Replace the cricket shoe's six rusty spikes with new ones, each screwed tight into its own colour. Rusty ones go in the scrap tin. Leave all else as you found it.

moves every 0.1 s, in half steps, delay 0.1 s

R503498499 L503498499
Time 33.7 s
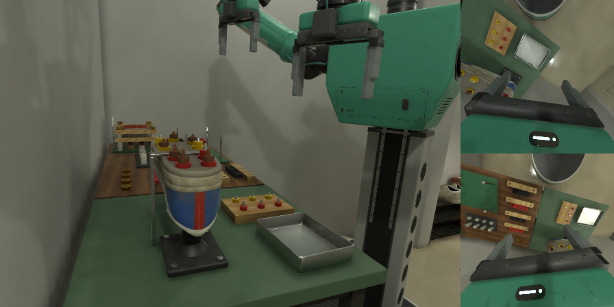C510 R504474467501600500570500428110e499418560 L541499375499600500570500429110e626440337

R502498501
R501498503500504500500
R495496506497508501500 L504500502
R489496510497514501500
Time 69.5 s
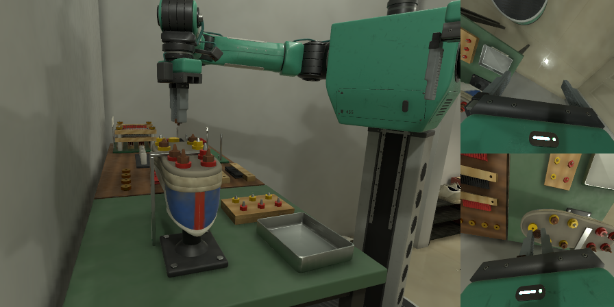C510 R475518414500600500566500425015e472465509 L587499355500600500570500429110e677447330

R608526445500514500500
R607540447498512499500
R605544446498512499500
R605548448498512499500e519518418
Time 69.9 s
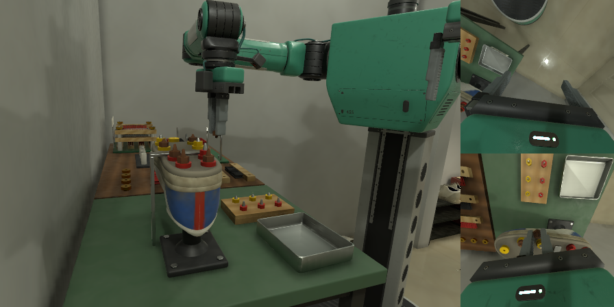C510 R498524402500600500559500419015e474466495 L587499355500600500570500429110e677447330

R605552448500512500500
R601556451500512500500
R599560450498512499500
R597558449498512499500
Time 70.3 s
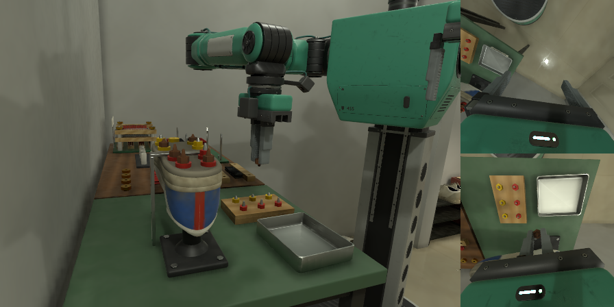C510 R520535391500600500551501414015e479471477 L587499355500600500570500429110e677446330

R596560453498512499500
R590564456498512499500
R581564461498512499500
R558558472500510500500
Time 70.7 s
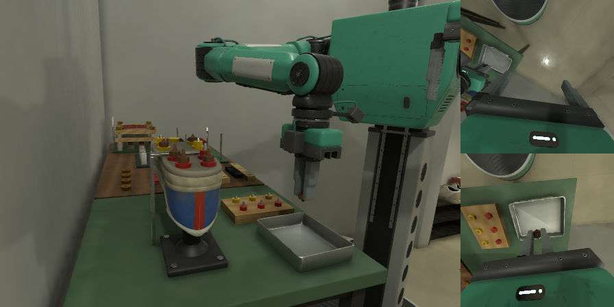C510 R540549380500600500543500410015e488480461 L587499355500600500570500429110e677446330

R534544485499508502500
R513532495497504501500
R504522502
hold
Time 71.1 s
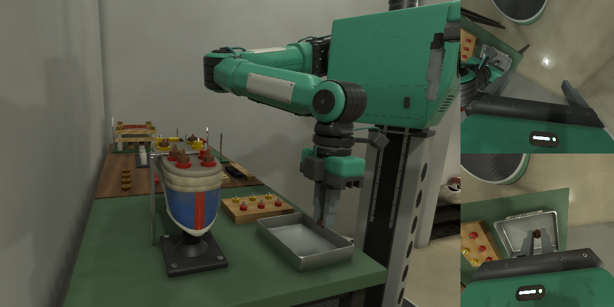C510 R547559377500600500539500408015e495486454 L587499355500600500570500429110e677446330

hold
R501498503
R501498503
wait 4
R498498504
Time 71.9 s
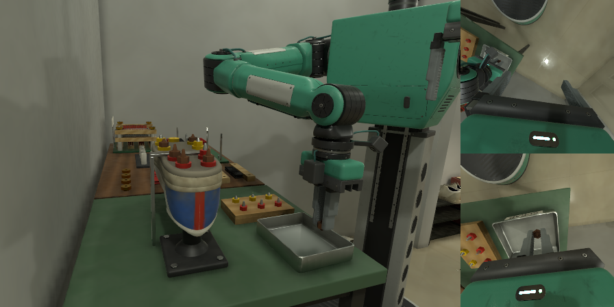C510 R546559377500600499539500408015e495487454 L587499355500600500570500429110e677446330

hold
hold
hold
R506512505
R511528510501498498500
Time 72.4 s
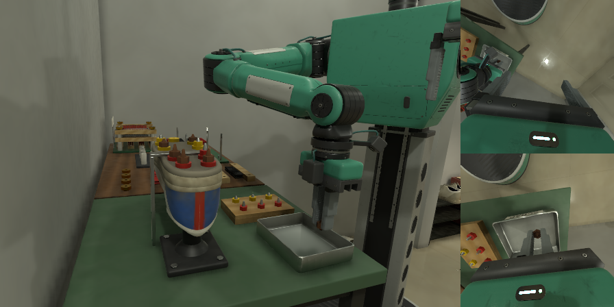C510 R546559377500600499539500408015e495487454 L587499355500600500570500429110e677446330

R507536508
R503532504
R501524503
R501516503500500500510
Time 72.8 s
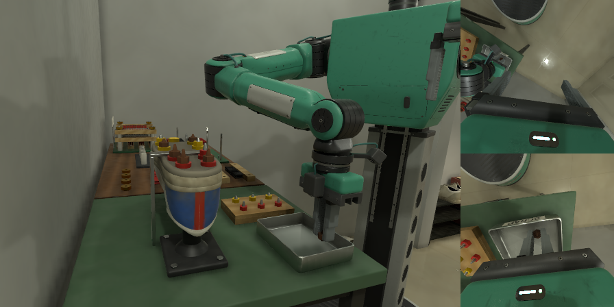C510 R548566378501600500540500408015e496491454 L587499355500600500570500429110e677446330

R501508503500500500508
hold
hold
hold
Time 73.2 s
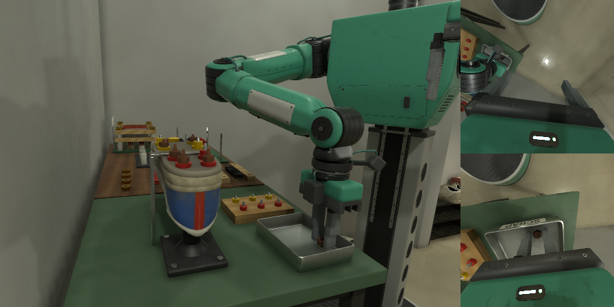C510 R548569378500600500540500408023e496492454 L587499355500600500570500429110e677446330

hold
R497476505500502500500
R490454511
R464450538
R434458568499502502505
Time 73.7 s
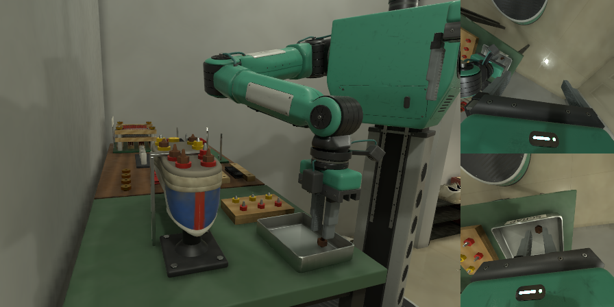C510 R546563380500600500539500408023e495489455 L587499355500600500570500429110e677446330

R417468587
R413474589500504500500
R413482589
R413486589
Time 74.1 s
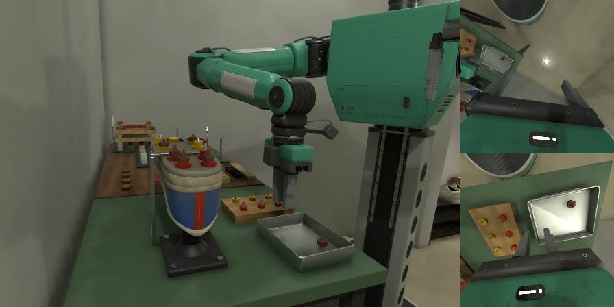C510 R528556397500600500537500407028e482484473 L587499355500600500570500429110e677446330

R414492588500502500500
R421498582
R438506566502502501500
R459512545502502501500
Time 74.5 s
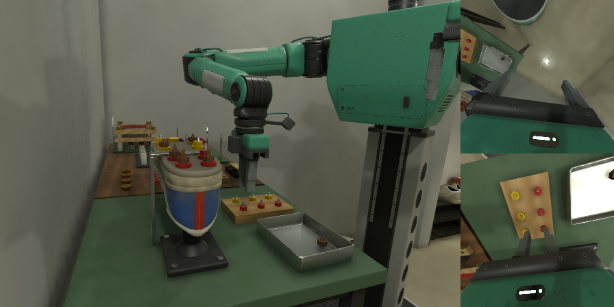C510 R511555414500600499536499407028e474481496 L587499355500600500570500429110e677446330

R480516524
R492516507
hold
R501502503
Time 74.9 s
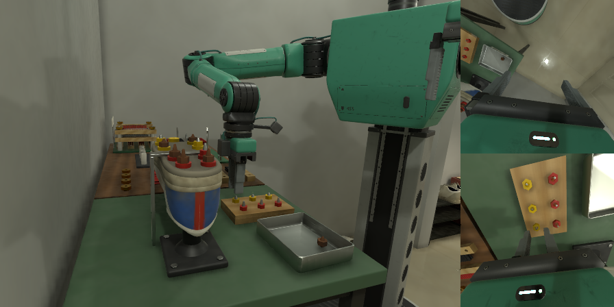C510 R506559418500600500535500406028e473482504 L587499355500600500570500429110e677446330

hold
hold
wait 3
R502498501
hold
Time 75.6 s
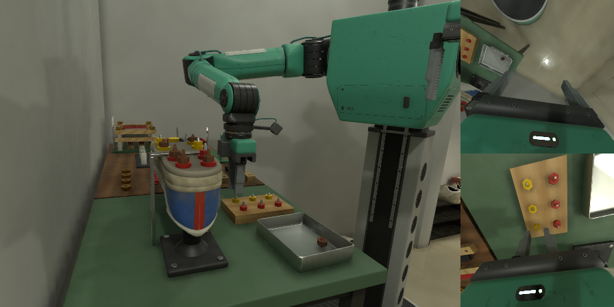C510 R507559419500600500535500406028e473482504 L587499355500600500570500429110e677446330

R502498501
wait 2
R504512502
R505524504500498500500
R503530504
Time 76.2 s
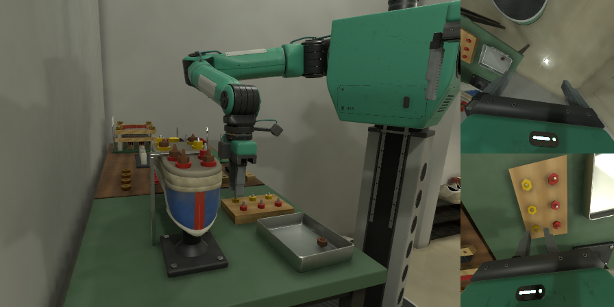C510 R507561419500600500535500406028e473483503 L587499355500600500570500429110e677446330

R501524503
R501516503
R501508503
hold
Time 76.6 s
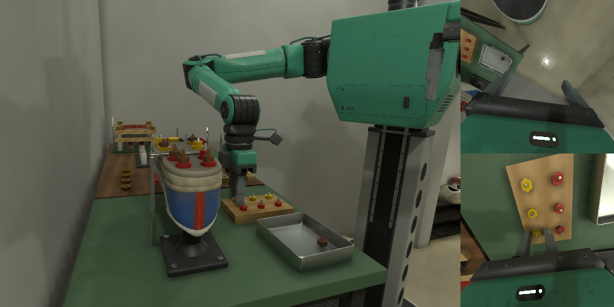C510 R507566419500600500536500407028e474485503 L587499355500600500570500429110e677446330

R500498500
R500498500500500500472
hold
hold
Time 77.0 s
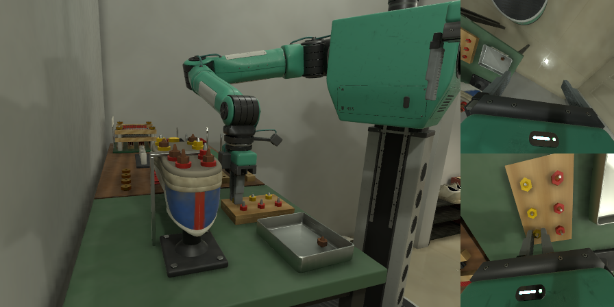C510 R507566419500600500536500407016e474486503 L587499355500600500570500429110e677446330

hold
R501498503
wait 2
R501478503498496499500
R501454503498490499500
R497424501500486500500
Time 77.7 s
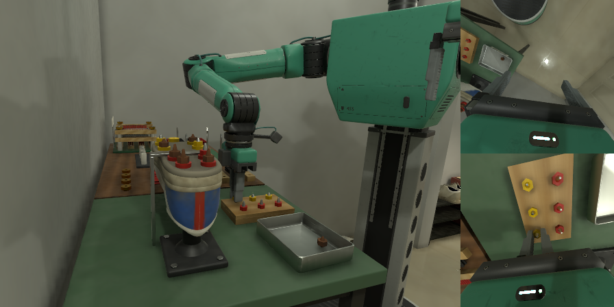C510 R507563419500600500538499408015e474485503 L587499355500600500570500429110e677446330

R491402500500482500500
R478390500500482500500
R462390500500480500500
R446396501500480500500
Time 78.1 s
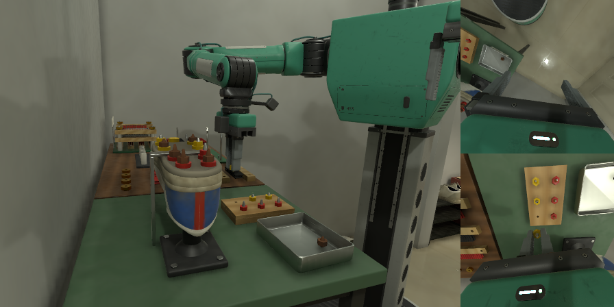C510 R503542419500600499550499413015e472476506 L587499355500600500570500429110e677446330

R433404501500482500500
R420416500502482501500e499460511 Le498500499
R410428497502480501500e500466509
R406446497500480500500e501476503
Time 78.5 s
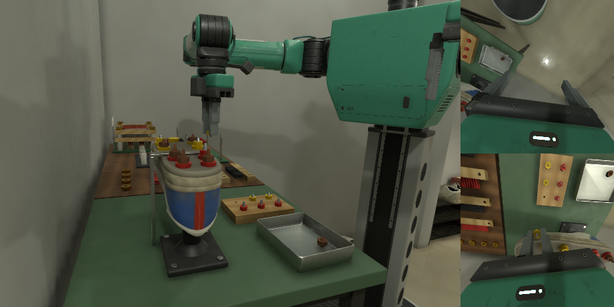C510 R488523418500600500562500421015e472466510 L587499355500600500570500429110e677446330

R412466498499482502500
R432490499499484502500
R456506499499488502500
R480514499
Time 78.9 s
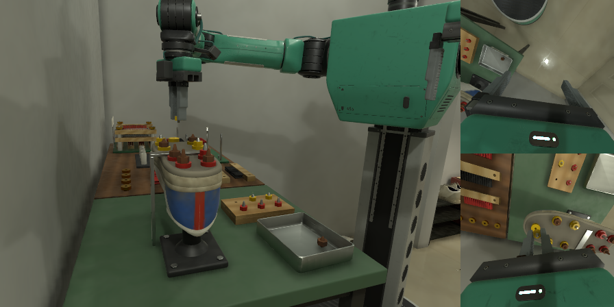C510 R471518417501600500571499430015e472463511 L587499355500600500570500429110e677446330

R496514500
R502510501
hold
hold
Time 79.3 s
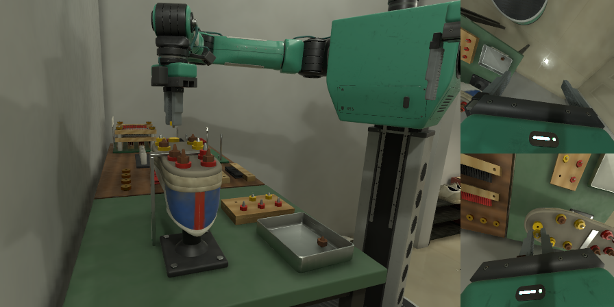C510 R469520417500600500572500431015e472464511 L587499355500600500570500429110e677446330

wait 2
R504508502
R504516502
R502520501502500501500
R502518501
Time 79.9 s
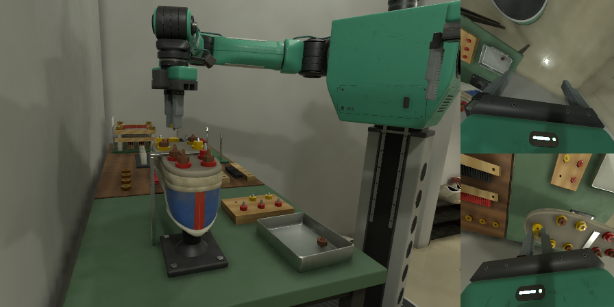C510 R470522417500600500572500431015e472465511 L587499355500600500570500429110e677446330

R502514501
R502510501
R501506503
R501504503500508500500
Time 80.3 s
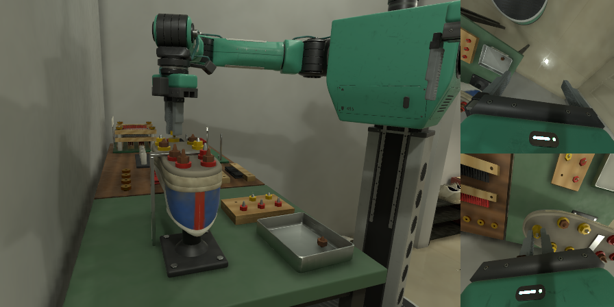C510 R470526416500600500572500431015e472467510 L587499355500600500570500429110e677446330

R501500503500548500500
R501500503498590499500
R501500503498612499500e500500496
R501500503498618499500
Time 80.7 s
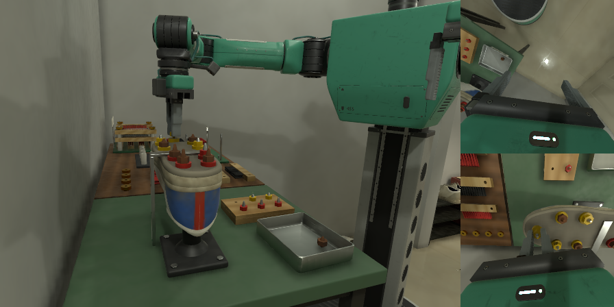C510 R470526417500600500545500411015e472467510 L587499355500600500570500429110e677446330

R501500503498618499500
R501500503498618499500
R501500503498618499500e501496498
R501500503498616499500
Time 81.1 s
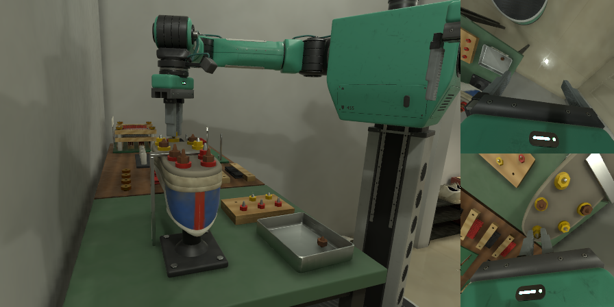C510 R470526416500600500461500408015e472467510 L587499355500600500570500429110e677445330

R501500503498618499500
R501500503498618499500
R500500504498618499500
R502500505498616499500e500498496
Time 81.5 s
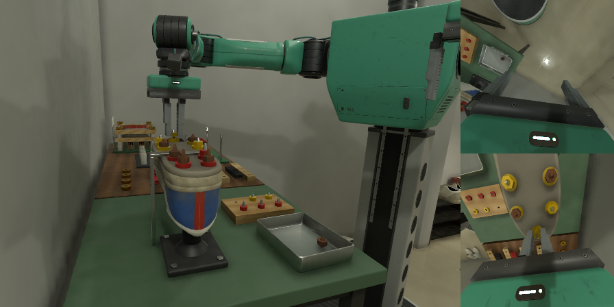C510 R470526416500600500404500471015e472467510 L587499355500600500570500429110e677446330

R502500505500618500500
R503500504501618498500
R503500504499618497500
R503500504498616499500e500500496
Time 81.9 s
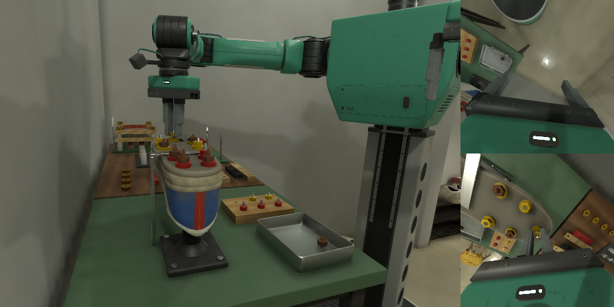C510 R469526416500600500416500555015e472466510 L587499355500600500570500429110e677446330

R503500504500618500500
R503500504501618498500
R503500504499618497500e500498496 Le496502500
R503500504498618499500
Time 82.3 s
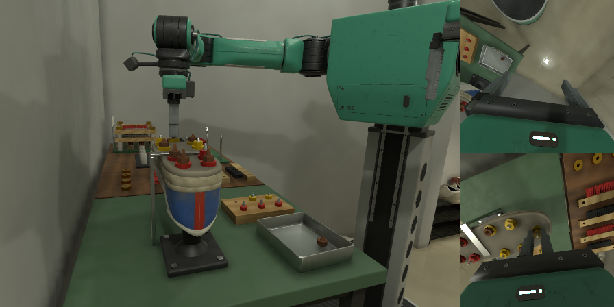C510 R469526416500600500487500599015e472466510 L587499355500600500570500429110e677445330

R503498504498618499500
R504496502498612499500
R504494502498588499500
R504492502498558499500
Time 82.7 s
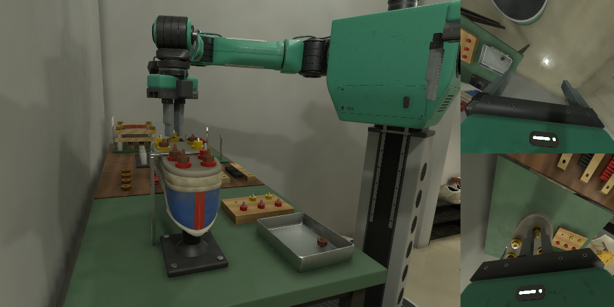C510 R469526417500600500567500574015e472466511 L587499355500600500570500429110e677445330

R504492502500530500500
R504492502500510500500
hold
hold
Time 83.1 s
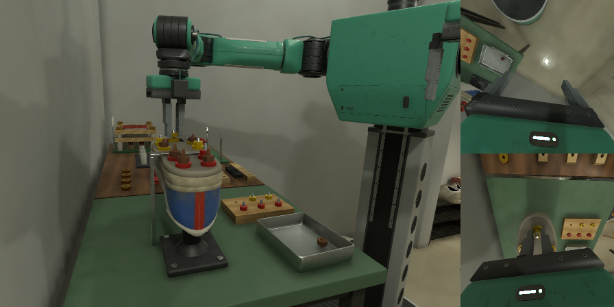C510 R469527417500600500585500553015e472466510 L587499355500600500570500429110e677445330

R504494502498500499510
R504496502
hold
hold
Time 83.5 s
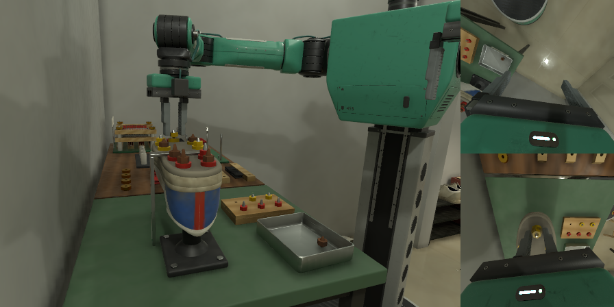C510 R470526417500600500585500553025e472466511 L587499355500600500570500429110e677445330

hold
hold
R501498503
hold
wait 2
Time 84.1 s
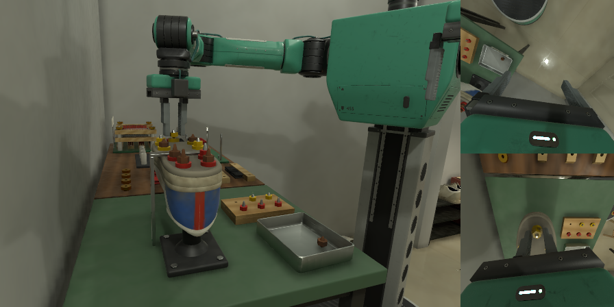C510 R470526417500600500585500553025e472466511 L587499355500600500570500429110e677445330

R502498501502450501500e501494494
R502498501502400501500
R502498501500380500500
R501498503500380500500
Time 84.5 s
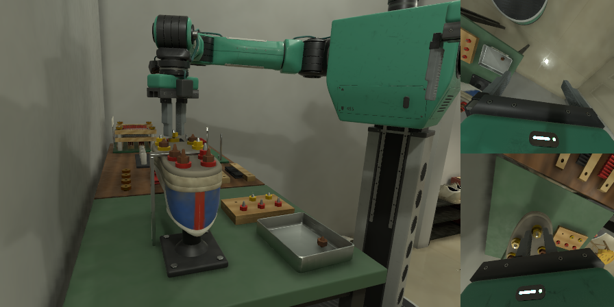C510 R470526417500600500552500585025e472465510 L587499355500600500570500429110e677445330

R501498503499378502500
R501498503499378502500e500500496
R501498503500378500500
R502498501502380501500
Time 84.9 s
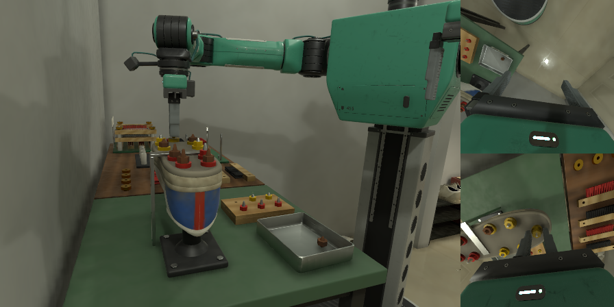C510 R470526417500600500465500594025e472466511 L587499355500600500570500429110e677445330

R502500501501380503500
R502498501499380502500
R501498503500378500500e500498496 Le496500500
R501498503500378500500
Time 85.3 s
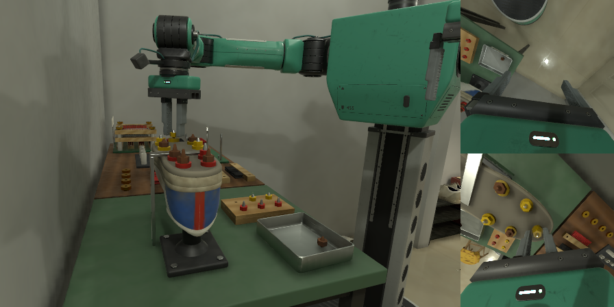C510 R470526417500600500405500532025e472467511 L587499355500600500570500429110e677445330

R502496501500378500500
R502498501500380500500
R502498501500380500500
R501498503499378502500e500498496 Le496500500
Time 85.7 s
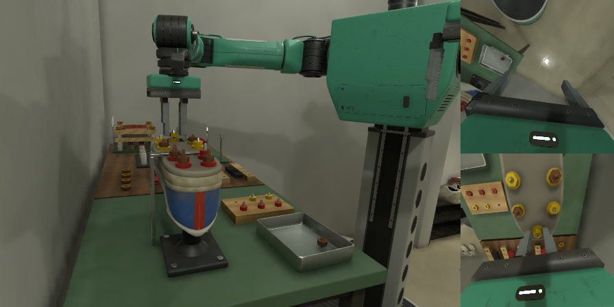C510 R470526416500600500416500446025e472467511 L587499355500600500570500429110e677445330

R501498503501378503500
R501498503502378501500
R502498501500380500500
R502498501500380500500
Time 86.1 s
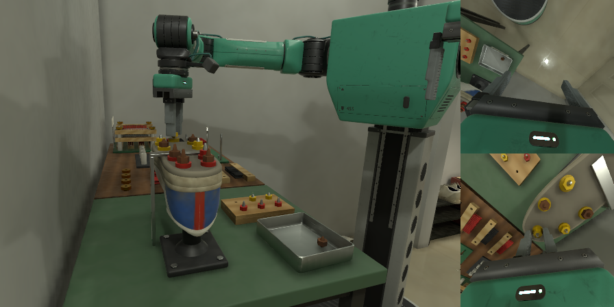C510 R470526417500600500491500400025e472467510 L587499355500600500570500429110e677445330

R501498503500378500500e500498496
R501500503502382501500 Le495508497
R501498503499396502500
R502498501500416500500
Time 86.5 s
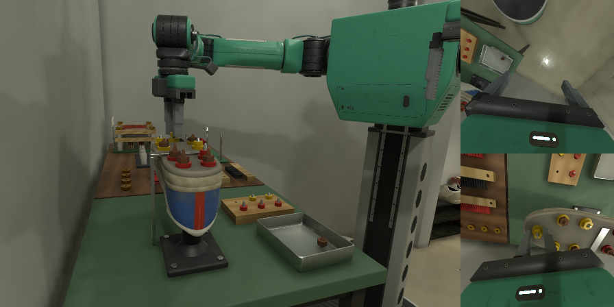C510 R470527417500600500570500429025e472467511 L587499355500600500570500429110e677445330

R500496500500450500500
R502500501500482500475
hold
hold
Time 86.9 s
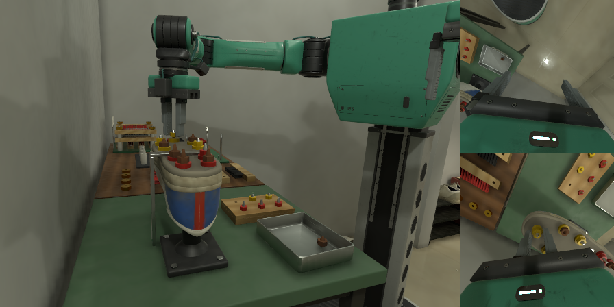C510 R470526416500600500589500454016e472468511 L587499355500600500570500429110e677446330

hold
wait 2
R501498503500550500500e501492494
R501498503500600500500
R501498503500620500500
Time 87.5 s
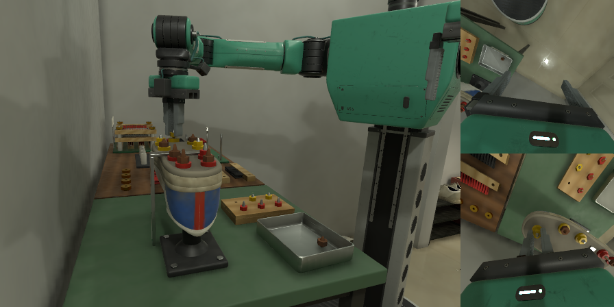C510 R470526416500600500581500442015e472467511 L587499355500600500570500429110e677446330

R501498503500620500500
R501498503500622500500
R501498503498622499500
R501498503498622499500e500498496
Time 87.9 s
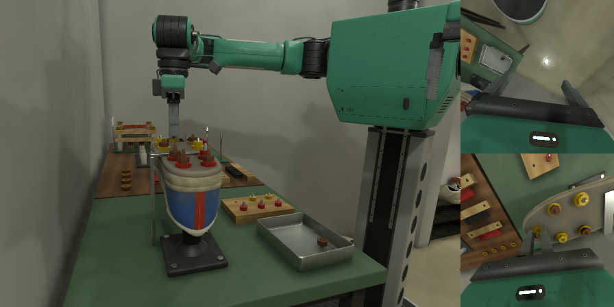C510 R470526416500600500506500400015e472467510 L587499355500600500570500429110e677446330

R501498503498620499500
R501498503498620499500
R501498503498622499500
R501498503500622500500e501494494
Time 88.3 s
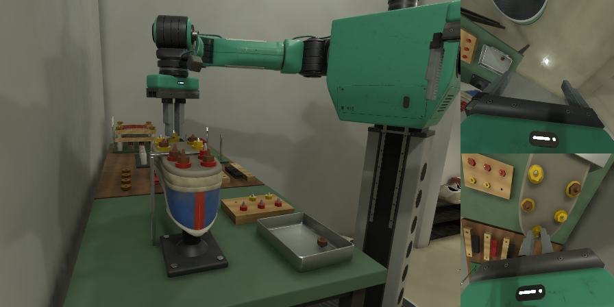C510 R470526416500600500426500433015e472467510 L587499355500600500570500429110e677446330

R503498504498622499500
R503498504498620499500
R503498504501622498500
R503498504501620498500
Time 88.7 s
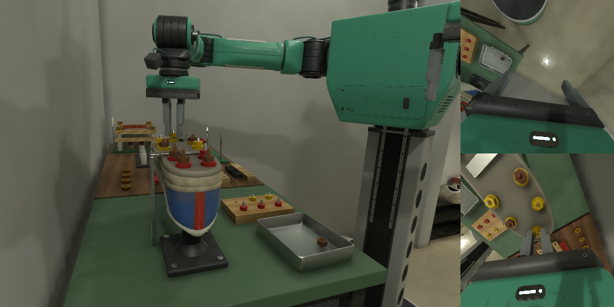C510 R469526416500600500401500517015e472466511 L587499355500600500570500429110e677446330

R503498504498620499500e500500496
R503498504498622499500
R503498504498622499500
R503498504499622497500e501496494
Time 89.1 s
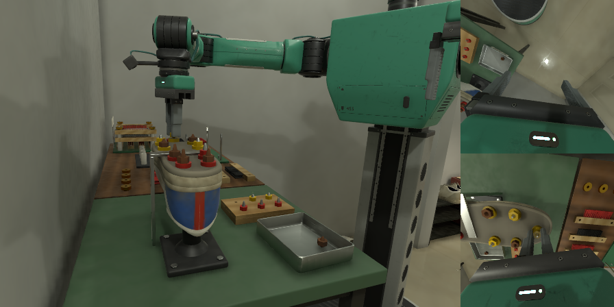C510 R469526416500600500451500587015e472466511 L587499355500600500570500429110e677446330

R503498504499620497500
R503498504501622498500
R503498504501618498500
R503498504498606499500
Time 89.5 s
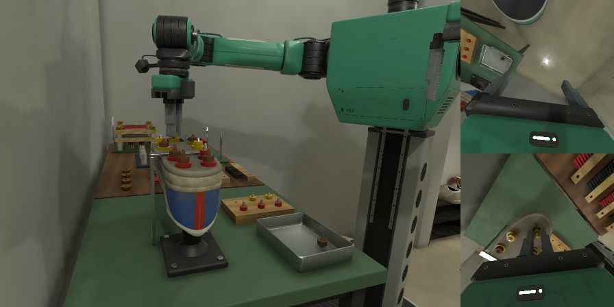C510 R469526416500600500538500593015e472466510 L587499355500600500570500429110e677447330

R503498504498584499510
R503498504500550500500
R502498501500518500500
hold
